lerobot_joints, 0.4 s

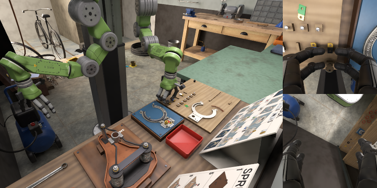R joints 92 -32 67 81 111 158 -11, 69 -525 845, 0 0 -100, 87 50 0, 126, tips 18 -74 147, 18 74 147, -18 74 147, -18 -74 147. L joints -26 -25 86 42 133 129 -111, 437 22 832, 0 0 -100, -1 -100 0, 19, tips 18 17 131, 18 -18 131, -18 -18 131, -18 18 131. Torso joints 667. Base. Camera 838 -564 1365, -59 57 -58, 69 72 1
{"right_j1.pos": 92.0, "right_j2.pos": -31.7, "right_j3.pos": 66.8, "right_j4.pos": 81.3, "right_j5.pos": 110.8, "right_j6.pos": 158.4, "right_j7.pos": -11.1, "right_grip.pos": 100, "right_thumb_x.pos": 18.4, "right_thumb_y.pos": -73.8, "right_thumb_z.pos": 146.7, "right_index_x.pos": 18.4, "right_index_y.pos": 73.7, "right_index_z.pos": 146.7, "right_middle_x.pos": -18.4, "right_middle_y.pos": 73.7, "right_middle_z.pos": 146.7, "right_ring_x.pos": -18.4, "right_ring_y.pos": -73.7, "right_ring_z.pos": 146.7, "left_j1.pos": -26.0, "left_j2.pos": -25.4, "left_j3.pos": 86.4, "left_j4.pos": 42.0, "left_j5.pos": 133.5, "left_j6.pos": 129.4, "left_j7.pos": -111.0, "left_grip.pos": 15, "left_thumb_x.pos": 18.4, "left_thumb_y.pos": 17.2, "left_thumb_z.pos": 130.9, "left_index_x.pos": 18.4, "left_index_y.pos": -17.9, "left_index_z.pos": 131.2, "left_middle_x.pos": -18.4, "left_middle_y.pos": -18.1, "left_middle_z.pos": 130.8, "left_ring_x.pos": -18.4, "left_ring_y.pos": 18.0, "left_ring_z.pos": 130.7, "t1.pos": 666.8, "forward.pos": 0.0, "left.pos": 0.0, "turn_left.pos": 0.0}

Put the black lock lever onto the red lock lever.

{"right_j1.pos": 92.0, "right_j2.pos": -31.7, "right_j3.pos": 66.8, "right_j4.pos": 81.3, "right_j5.pos": 110.8, "right_j6.pos": 158.4, "right_j7.pos": -11.2, "right_grip.pos": 100, "right_thumb_x.pos": 18.4, "right_thumb_y.pos": -73.8, "right_thumb_z.pos": 146.7, "right_index_x.pos": 18.4, "right_index_y.pos": 73.6, "right_index_z.pos": 146.7, "right_middle_x.pos": -18.4, "right_middle_y.pos": 73.6, "right_middle_z.pos": 146.7, "right_ring_x.pos": -18.4, "right_ring_y.pos": -73.6, "right_ring_z.pos": 146.7, "left_j1.pos": -26.0, "left_j2.pos": -25.0, "left_j3.pos": 84.1, "left_j4.pos": 42.6, "left_j5.pos": 134.8, "left_j6.pos": 127.3, "left_j7.pos": -109.6, "left_grip.pos": 11, "left_thumb_x.pos": 18.4, "left_thumb_y.pos": 17.8, "left_thumb_z.pos": 130.6, "left_index_x.pos": 18.4, "left_index_y.pos": -14.9, "left_index_z.pos": 130.8, "left_middle_x.pos": -18.4, "left_middle_y.pos": -15.1, "left_middle_z.pos": 130.6, "left_ring_x.pos": -18.4, "left_ring_y.pos": 15.1, "left_ring_z.pos": 130.5, "t1.pos": 666.8, "forward.pos": 0.0, "left.pos": 0.2, "turn_left.pos": 0.0}
